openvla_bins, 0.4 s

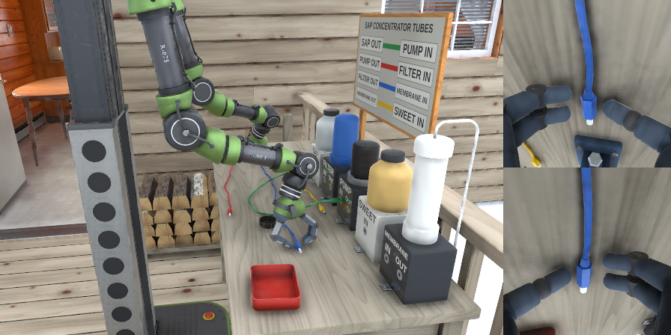R 135 224 1116, 27 95 17, 94 -30 18, 30, tips 0 -24 129, 12 23 131, -12 23 131. L 42 -19 1746, 17 80 57, -98 17 7, 30, tips 0 24 129, 12 -23 130, -12 -23 131. Base. Camera 621, -2 -93 -36

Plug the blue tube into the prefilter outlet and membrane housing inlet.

127 132 128 128 128 128 62 128 128 128 128 128 128 128 128 128 128 131 129 128 128 128 62 128 128 128 128 128 128 128 128 128 128 128 128
